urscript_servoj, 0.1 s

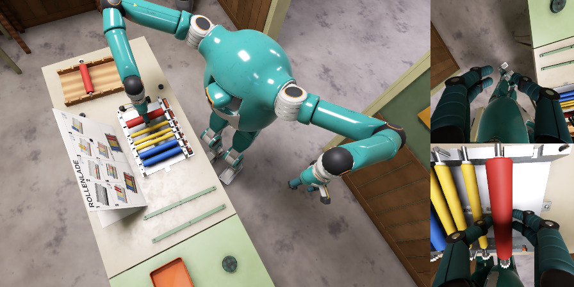R joints 113 77 -109 124 -83 64 -5, 384 -236 71, 0 0 -100, -33 -94 0, 29, tips 0 -23 145, 12 23 146, -12 23 147. L joints 112 124 -70 119 -60 110 -15, 254 448 310, 1 0 -100, 76 -65 1, 32, tips 0 25 145, 12 -24 147, -12 -24 147. Torso joints 467. Base. Camera 655 359 1147, -34 -24 -91, -68 73 7
servoj([1.9699, 1.3363, -1.9019, 2.1676, -1.4513, 1.1137, -0.0937]) # right
rq_move(196) # right
set_thumb([0.000, -0.023, 0.145]) # right
set_index([0.012, 0.023, 0.146]) # right
set_middle([-0.012, 0.023, 0.147]) # right
servoj([1.9509, 2.1686, -1.2283, 2.0803, -1.0535, 1.9218, -0.2678]) # left
rq_move(191) # left
set_thumb([0.000, 0.025, 0.145]) # left
set_index([0.012, -0.024, 0.147]) # left
set_middle([-0.012, -0.024, 0.147]) # left
set_torso([0.467])
set_base([0.000, 0.000, 0.0000])

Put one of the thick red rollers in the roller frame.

servoj([1.9609, 1.3320, -1.9044, 2.1634, -1.4597, 1.1066, -0.0844]) # right
rq_move(226) # right
set_thumb([0.000, -0.002, 0.137]) # right
set_index([0.012, 0.005, 0.141]) # right
set_middle([-0.012, 0.006, 0.141]) # right
set_thumb([0.000, 0.025, 0.146]) # left
set_base([0.000, 0.000, 0.0001])
